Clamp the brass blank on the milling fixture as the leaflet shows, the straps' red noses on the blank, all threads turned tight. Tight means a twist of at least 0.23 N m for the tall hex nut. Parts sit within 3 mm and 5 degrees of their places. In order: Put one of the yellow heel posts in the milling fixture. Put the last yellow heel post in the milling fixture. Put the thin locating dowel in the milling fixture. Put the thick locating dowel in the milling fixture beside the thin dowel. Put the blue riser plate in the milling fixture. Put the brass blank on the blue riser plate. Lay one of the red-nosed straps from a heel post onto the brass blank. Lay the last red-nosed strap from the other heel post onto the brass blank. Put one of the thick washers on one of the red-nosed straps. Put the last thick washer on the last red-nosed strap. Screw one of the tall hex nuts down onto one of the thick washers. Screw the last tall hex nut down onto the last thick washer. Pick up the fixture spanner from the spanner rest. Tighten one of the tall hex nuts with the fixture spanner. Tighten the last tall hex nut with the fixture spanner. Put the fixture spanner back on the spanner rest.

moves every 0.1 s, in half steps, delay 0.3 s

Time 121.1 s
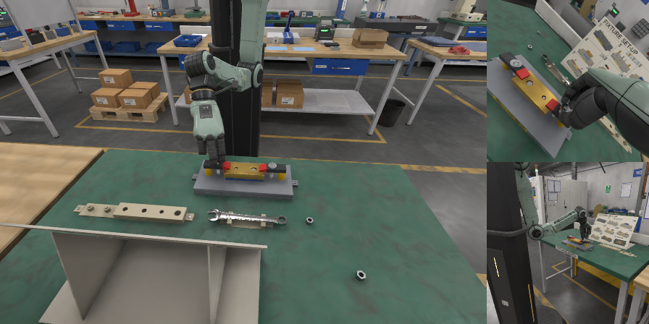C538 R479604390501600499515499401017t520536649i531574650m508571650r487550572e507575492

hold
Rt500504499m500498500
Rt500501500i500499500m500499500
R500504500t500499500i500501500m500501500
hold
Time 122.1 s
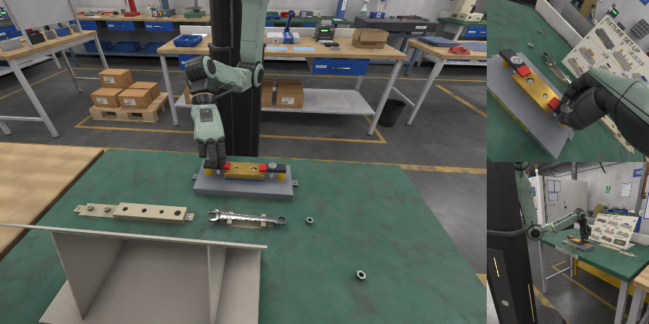C538 R479606390501600499515499401020t520534649i531575650m508571649r487550572e507575492

Rt500495500r500499506
Rt500499500i500504500r500500505
Rm500502500r500500503
Ri500499500r500500502
hold
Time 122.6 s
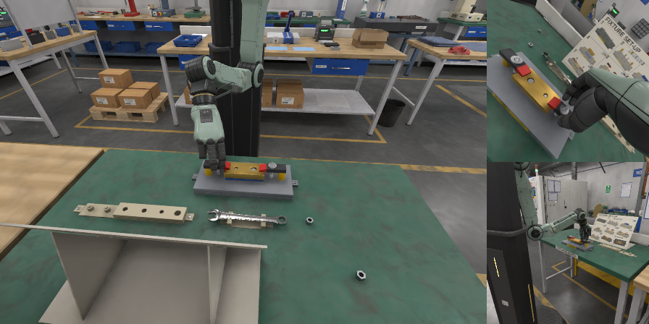C538 R479606390501600499515499401038t520527649i531585650m508583650r487548576e507575493

hold
R500496500
R500492500
R500482500
R502474498
R507466485500502500500
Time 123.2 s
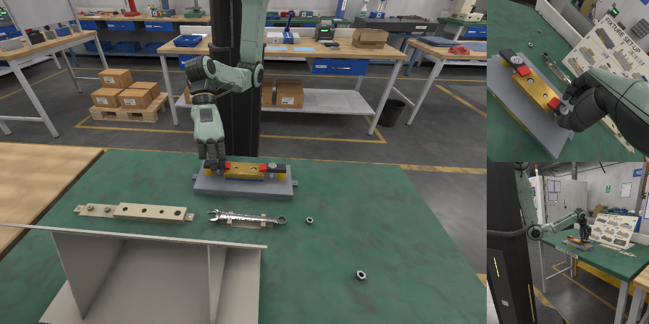C538 R479606390501600499515499401038t520528649i531585650m508585650r487548579e507575492

R510466465500506500500
R518478440500512500500
R523494421500516500500
R524502417500518500500
R522504425500516500500
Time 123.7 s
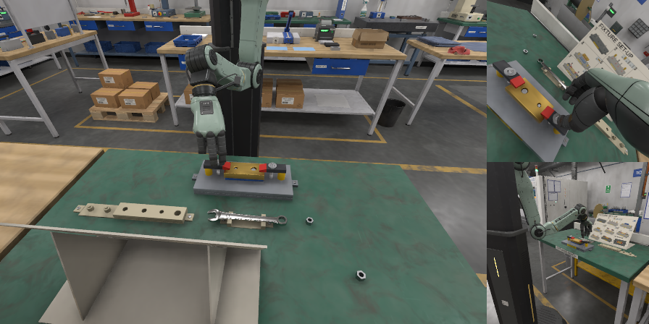C538 R480599386500600499513499401038t520528649i531585650m508585650r487548579e506574488

R517502444498512502500
R512500465498508502500
R505500485498504500500
hold
hold
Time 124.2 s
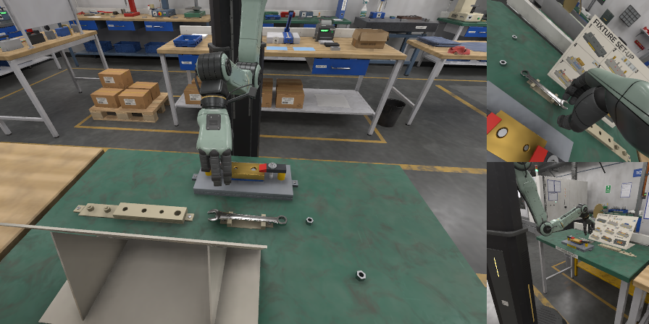C538 R486599366500600500499500400038t520528649i531585650m508585650r487548579e504571474

R500502500
B500500501
B502500507
B505500519
R502500498 B507500532
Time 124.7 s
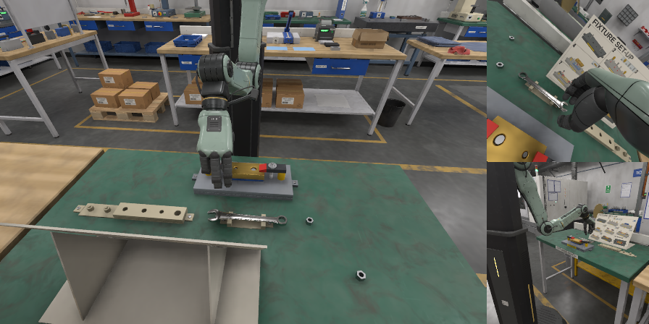C538 R487599364500600499497499400038t520528649i531585650m508585650r487548579e504571473

R504500499 B510500543
B512501551
B513501555
R502500500 B513501555
B512501552
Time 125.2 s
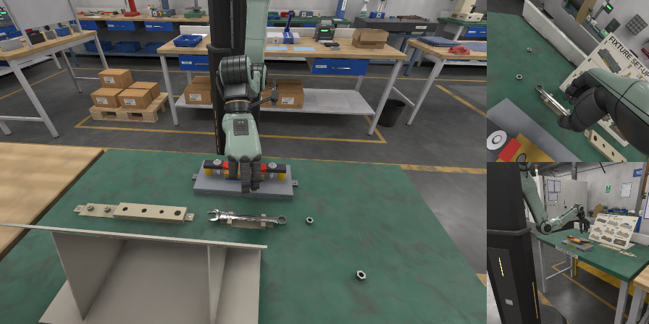C538 R506599360501600499508499400038t520528649i531585650m508585650r487548579e510571471

B510501546
B508500537
B506500526
B503500514
R496500499
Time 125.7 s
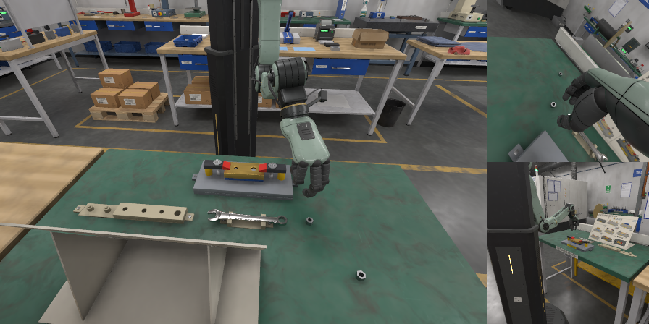C538 R541599357501600499527499404038t520528649i531585650m508585650r487548579e523571467

hold
hold
hold
hold
R503488496t500501500
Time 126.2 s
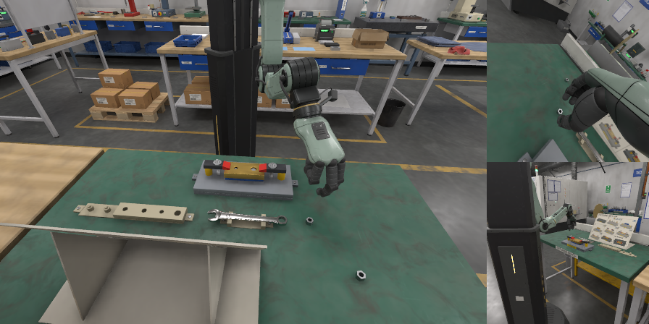C538 R547599358501600499531499405038t520528649i531585650m508585650r487548579e527571466

R504476488500502500500t500505499i500498500m500498500
R512482465500504500500t500501500m500499500
R520498442500506500500m500499500
R527514423500510500500
R532526414500510500500
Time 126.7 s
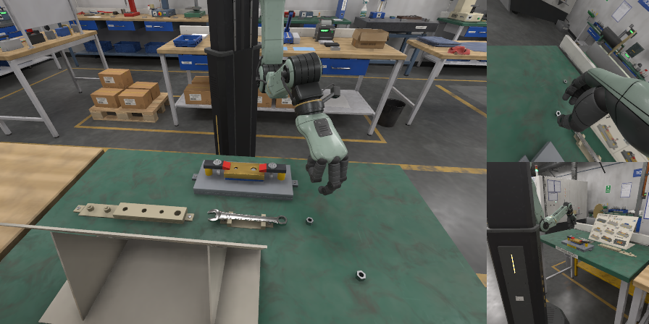C538 R547596355501600499530499405035t520530649i531584650m508584650r487548579e527570464

R533532410500510502500
R533530410498512502500
R530528418498510500500
R528526426498508500500
R525526433498508500500
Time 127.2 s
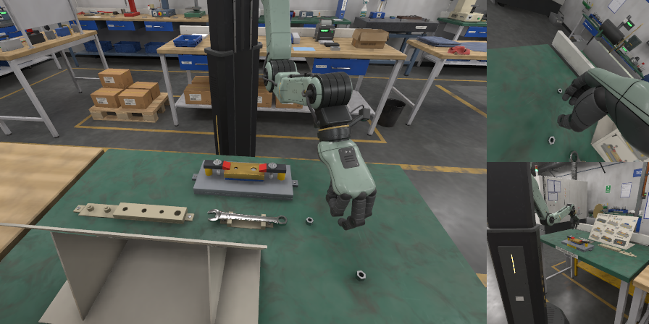C538 R555601333500600501521501402035t520529649i531583650m508584650r487548579e531562447

R519526444496508499500
R516528452496508499500
R514528464
R510530477498502500500
R504526490
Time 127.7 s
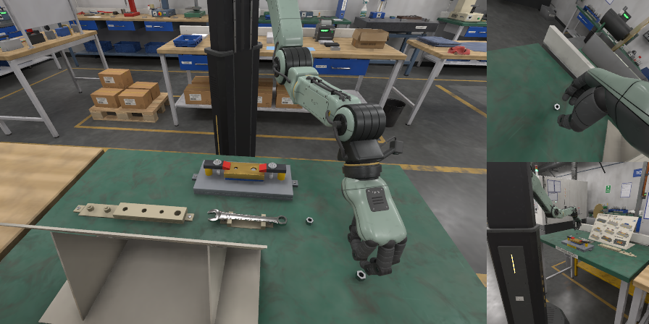C538 R562609314500600501513501401035t520529649i531583650m508584650r487548579e537549429

hold
hold
hold
hold
R502512500t500504500i500496500m500497500
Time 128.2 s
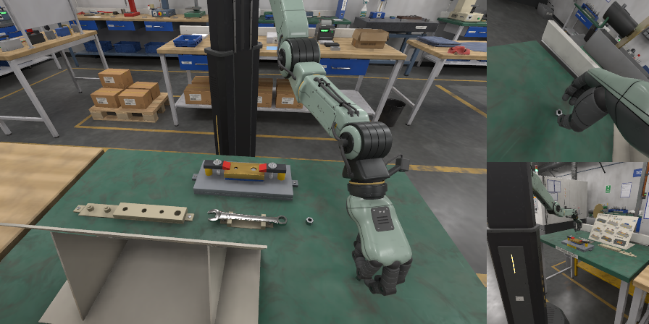C538 R563614310500600500512500401035t520529649i531583650m508584650r487548579e539542422

R500522500500502502500t500506500i500495500m500495500
R500528500i500495500
R500532500t500505500i500495500m500495500
R500530502t500505500i500495500m500495500
R500522502i500495500m500495500
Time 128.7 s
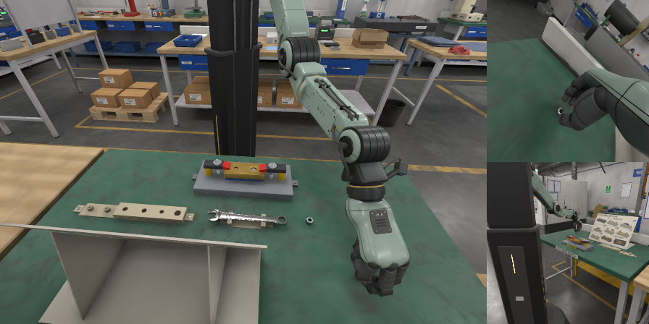C538 R563618310500600500511500401027t520533649i531579650m508580650r487548579e539542422

R500510500t499505500i500494500m500495500
Rt499505500i500494500m500495500
Rt500505500i500494500m500495500
Rt500501500i500494500m500498500
Rt500504498i500498499
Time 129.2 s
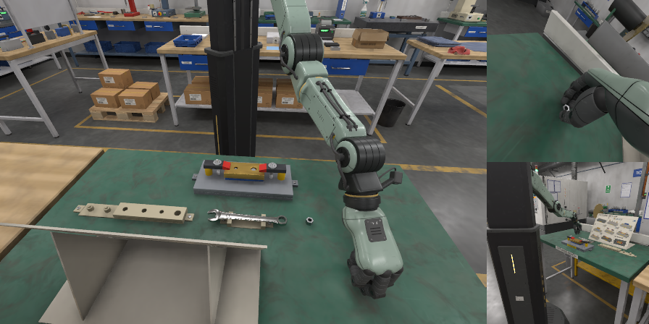C538 R563623310500600500511500401014t520539649i531571650m508573650r487548579e540539420

Rt500508497i499498498m500498498r500500498
Rt501509497m500497498r500500496
Ri499498499
Rt501507499r500500496
Ri499496499r500500497
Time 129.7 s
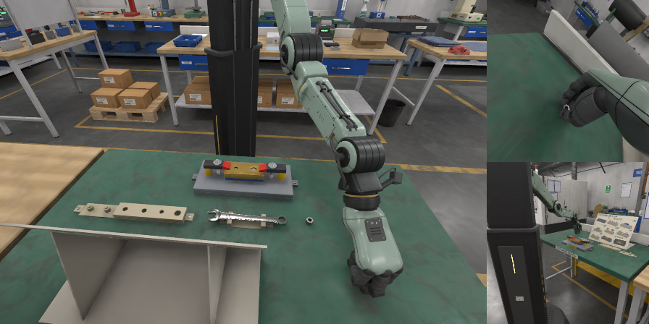C538 R563623310500600500511500401009t519541648i531568650m508571650r487548578e540539420

hold
Rt500506498r500501497
R500498500
R500486502
R497470506r500501498
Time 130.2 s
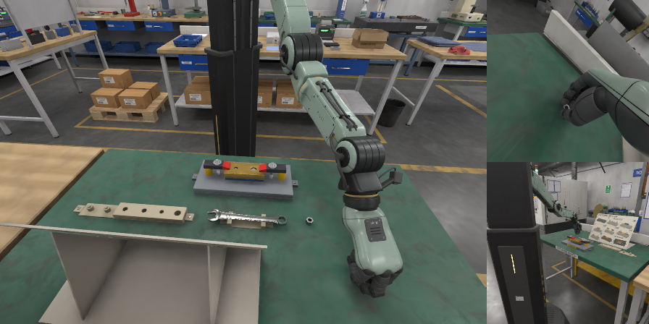C538 R563623310500600500511500401009t520542649i531569650m508571650r487548573e540539420

R489464518500498500500
R480470533500496500500
R479472539500494500500
R477474545500494500500
R469478556500492500500
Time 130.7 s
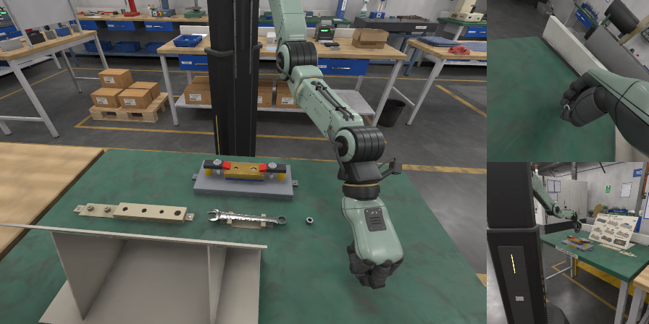C538 R561617313499600500512500401009t519542649i531568650m508571650r487550570e538545425

R463482567502490500500
R459480576502490500500
R454478584502490498500
R451476589502488498500
R449476591502488500500
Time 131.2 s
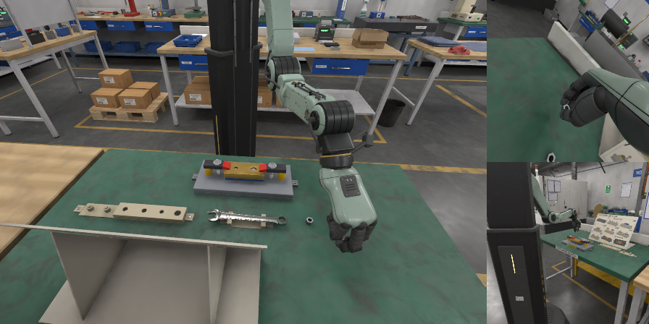C538 R553611328499600499519499402009t519542649i531568650m508571650r487550570e532559441

R449476591502488500500
R448476593504488501500
R448476593504486501500
R448476593502486500500
R448476593502488500500
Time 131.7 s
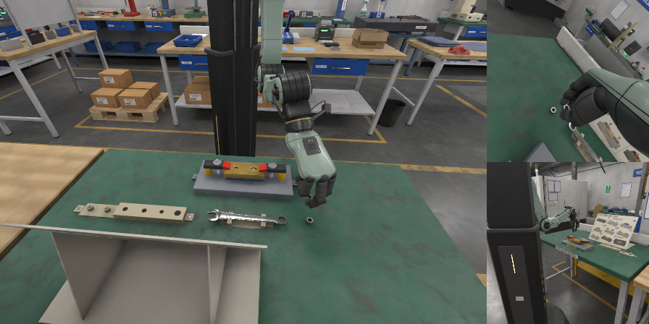C538 R540604353500600498530498404009t519542649i531568650m508571650r487550570e525570463

R449476591504488501500
R455482580504488501500
R463492565504492499500
R477506541504494501500
R491522517
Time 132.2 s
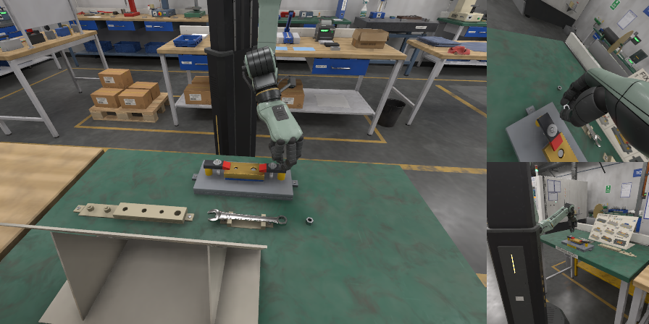C538 R526597379500600498541498409009t519542649i531568650m508571650r487550570e522574482

R497524504502500500500
hold
hold
hold
R500508500
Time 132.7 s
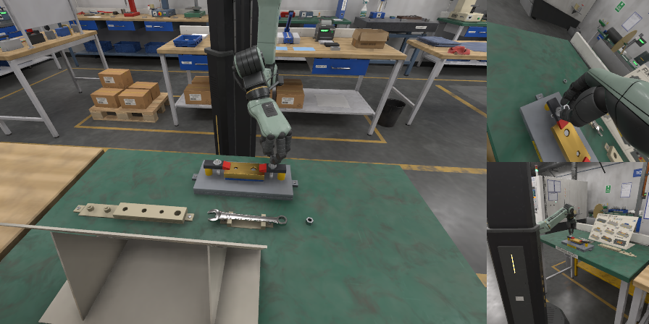C538 R522600386500600499544499410009t519542649i531568650m508571650r487550570e523575489

R500518500
R500518502
R500512502500504500500
R500506500500520500500
R500502500500540500500
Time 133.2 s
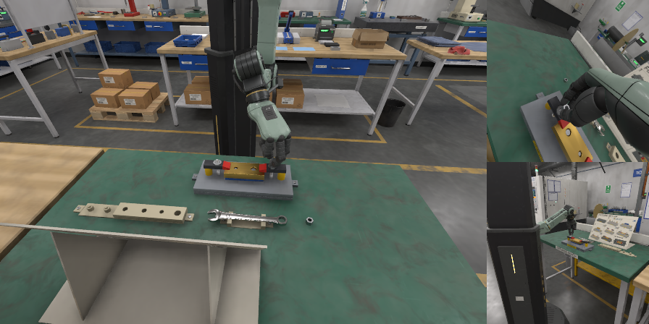C538 R522602386500600499544499410009t519542649i531568650m508571650r487550570e523575490

R500500500500554502500
R500500500500558502500
R500500500500560500500
R500500500500562500500
R498500500500562502500
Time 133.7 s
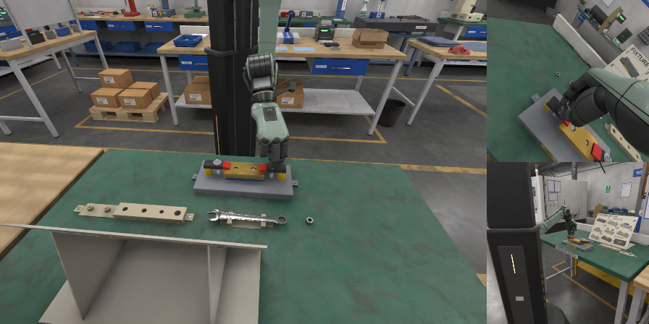C538 R522603386499600500512500401008t519542648i531569650m508571650r487550570e524575495

R498500502500560502500
R498500502500558500500
R498500502500552500500
R498500502500536500500
hold
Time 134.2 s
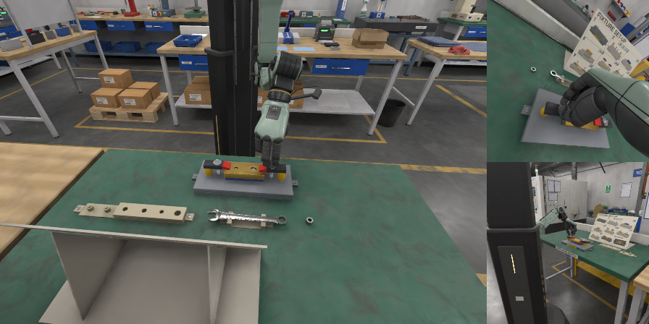C538 R522603386499600500456500410008t520542648i531569650m508571649r487550570e524575497

hold
R496500499502500500500i499497499m500497499
R491504492t500503500i500498500m500498500
R484508485t500501500i500501500m500501500
R488508472t500501499
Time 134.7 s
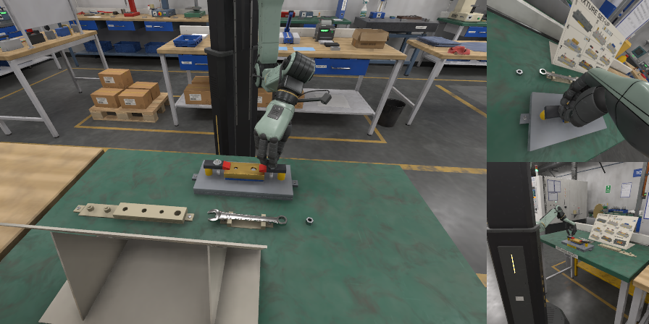C538 R522603386499600500437499422008t520542648i531569650m508571649r487550570e525575493

R492504460m500503500
R485504455t502508498i500502500m500502500
R475502457t503513498i500503500m500503500
R466500474t499516497i500506500m500506500r500500501
R462500496t495506497i500510500m500509500r500499505
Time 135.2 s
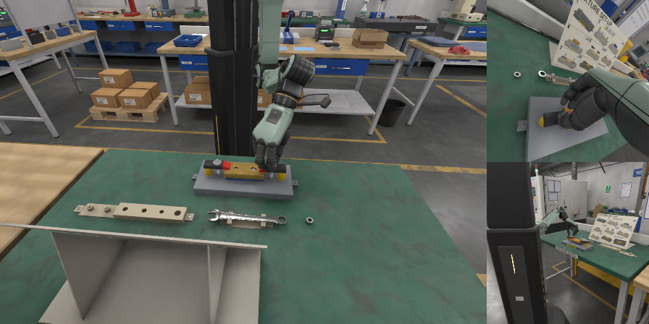C538 R520604381500600501437500422027t518524651i531569650m508572649r487550570e526575488

R475500516t499492499i500512500m500511500r500499507
R489498529t499489500i500510500m500509500r500499507
R505498529500500500500t500490501i500506500m500505501r500499505
R518500525
R528504513t502494501r500500502
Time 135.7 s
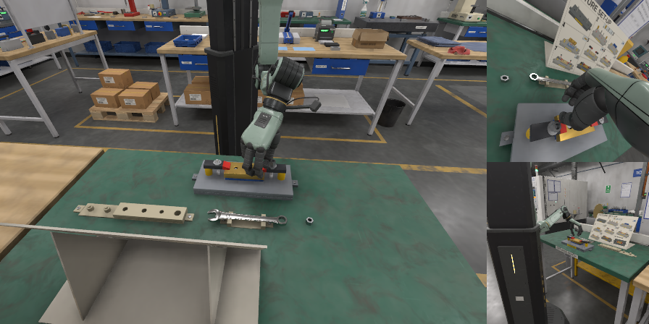C538 R513604379500600500437500422029t519534648i531581650m508583649r487549575e525575485

R533502499t503494501r500500501
R529500484
R519500471t506499501
R500500465t507503500
R483500467t505507500
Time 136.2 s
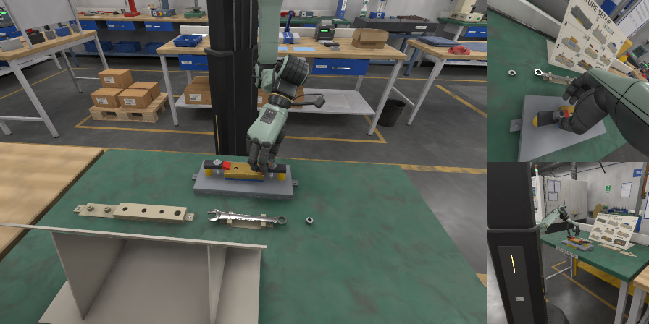C538 R517604383499600501437500422041t515525648i531585650m508586650r487549579e525575490

R471500481t502510499
R466498498t498511499
R473498516t494508499
R485500528t492502500
R503502533t494498500
